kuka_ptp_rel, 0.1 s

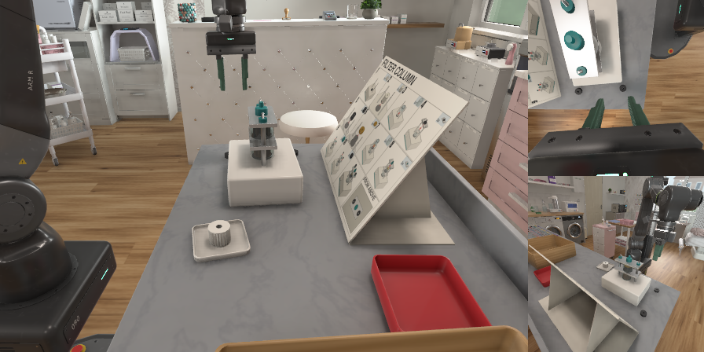R joints -48 27 65 0 88 -48, 451 333 214, 0 0 -100, -100 -9 0, 42. Torso joints 360. Base. Camera 547 -519 413, -3 88 -47, 100 2 -2

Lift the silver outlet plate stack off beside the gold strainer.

PTP_REL {A1 2.76, A2 -0.26, A3 -0.38, A4 0.00, A5 0.65, A6 -2.76}
GRIP(71.7)
